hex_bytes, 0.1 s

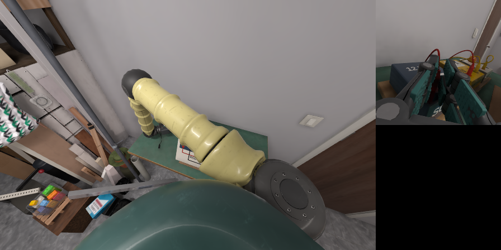R -59 714 630, 96 -1 29, 29 0 -96, 12. Base. Head -34 49. Camera 815, 0 75 66, 100 0 0

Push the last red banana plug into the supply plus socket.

80D800801800800800BFF800800800800800
